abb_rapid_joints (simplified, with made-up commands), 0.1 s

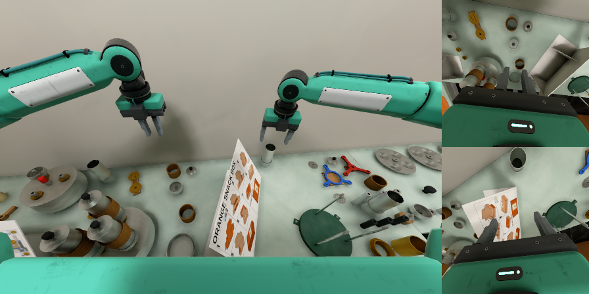R joints 104 46 -101 110 99 -86 74, 544 -209 324, -1 0 -100, -19 -98 0, 81. L joints 101 50 -83 116 103 -101 71, 499 213 405, 0 0 -100, 6 -100 0, 27. Torso joints 711. Base. Head 0 47. Camera 136 -5 721, 68 0 -73, 0 -100 0
T_ROB_R: MoveAbsJ [104.1,46.0,-101.1,110.2,98.9,-86.3,74.0], v10, fine, tool0;
T_ROB_R: g_MoveTo 81.1;
T_ROB_L: MoveAbsJ [100.6,50.1,-83.0,115.9,102.9,-100.5,71.0], v10, fine, tool0;
T_ROB_L: g_MoveTo 27.0;
Set_torso [710.8];
Set_base [0.0,0.0,0.0];
Set_head [-0.1,46.9];

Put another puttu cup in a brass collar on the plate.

T_ROB_R: MoveAbsJ [104.2,45.4,-101.0,110.1,99.0,-86.4,74.5], v400, fine, tool0;
T_ROB_L: MoveAbsJ [100.5,50.7,-83.0,116.0,102.8,-100.4,70.5], v300, fine, tool0;
Set_base [-0.8,-30.6,-2.0];
